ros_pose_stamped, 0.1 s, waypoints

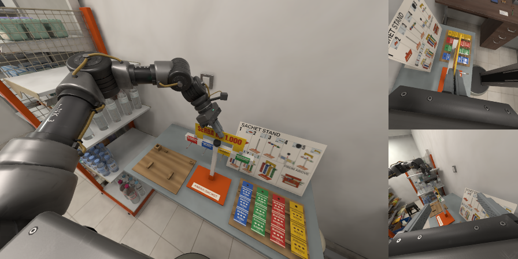R 428 -404 447, 61 79 -7, 79 -61 -3, 110. L 543 37 374, -12 -61 -78, -98 19 0, 2. Base. Head 17 40. Camera 131 25 731, 73 23 -64, 30 -95 0
right_pose: {position: {x: 0.4281, y: -0.4045, z: 0.4468}, orientation: {x: -0.660, y: -0.315, z: -0.608, w: 0.310}}
right_gripper: {position: 0.1100}
left_pose: {position: {x: 0.5435, y: 0.0375, z: 0.3740}, orientation: {x: 0.600, y: -0.729, z: 0.211, w: 0.254}}
left_gripper: {position: 0.0020}
base: {forward: 0.0000, left: 0.0000, turn_left: 0.000}
head: {pan: 0.304, tilt: 0.700}

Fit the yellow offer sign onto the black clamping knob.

right_pose: {position: {x: 0.4280, y: -0.4038, z: 0.4467}, orientation: {x: -0.660, y: -0.315, z: -0.608, w: 0.310}}
left_pose: {position: {x: 0.5436, y: 0.0373, z: 0.3679}, orientation: {x: 0.603, y: -0.726, z: 0.212, w: 0.253}}
left_gripper: {position: 0.0005}
base: {forward: 0.0007, left: 0.0000, turn_left: 0.000}
